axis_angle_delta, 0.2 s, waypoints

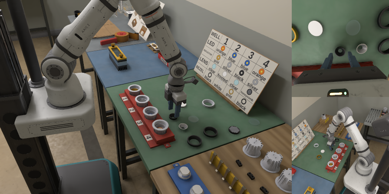R 520 -95 45, 0 0 -100, 19 -98 0, 49. Base. Camera 208 -900 727, 18 80 -58, 98 -22 1

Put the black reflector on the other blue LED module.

position: 0.0 0.0 -0.1; rotation: -0.38 -0.92 -0.08 0.3
base: 0.0 0.0 0.0
